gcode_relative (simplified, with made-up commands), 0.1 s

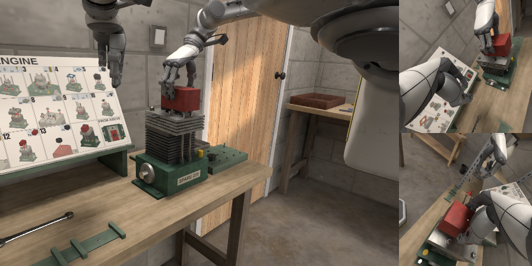R 614 -25 300, -2 0 -100, 2 100 0, 58, tips 12 13 134, 26 87 135, 7 88 135, -11 46 60. L 595 194 351, 0 -1 -100, -82 58 0, 11, tips 15 -31 134, 17 -70 136, 7 -47 80, -11 -44 71. Base. Camera 42 512 422, 64 -71 -29, -73 -68 6

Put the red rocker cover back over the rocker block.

T1 G91 G1 X-0.2 Y0.4 Z-0.4 A0.0 B0.0 C0.0 S43.5
T2 G91 G1 X0.0 Y0.0 Z0.0 A0.0 B0.0 C0.0 S11.7
